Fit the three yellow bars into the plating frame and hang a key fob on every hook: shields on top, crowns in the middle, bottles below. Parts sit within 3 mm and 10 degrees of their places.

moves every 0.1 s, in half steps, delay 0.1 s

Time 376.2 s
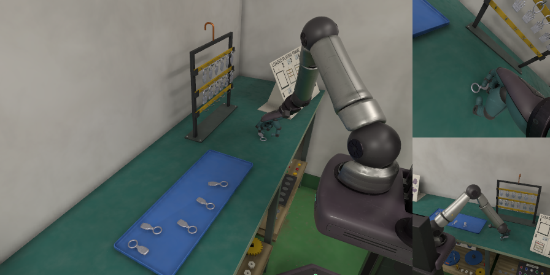C533 R567673526500600500415500553015t517525606i517568608m506543574r490540566l479539560e581550466

R488482519501530498500
hold
hold
hold
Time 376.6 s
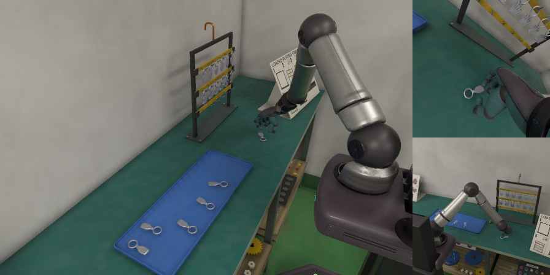C533 R565670529500600500425500566015t517525606i517568608m506543574r490540566l479539560e578547463

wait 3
R497498498500512500500
R492496497498526499500
R482496494497546498500
R471496492496562495500
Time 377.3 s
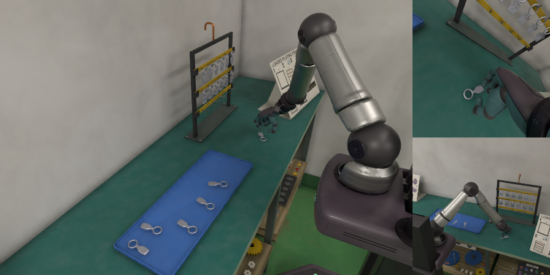C533 R564670529500600500428501570015t517525606i517568608m506543574r490540566l479539560e577547462

R462498491495574494500
R457498490496582492500
R456500491496586492500
R458502493496588492500
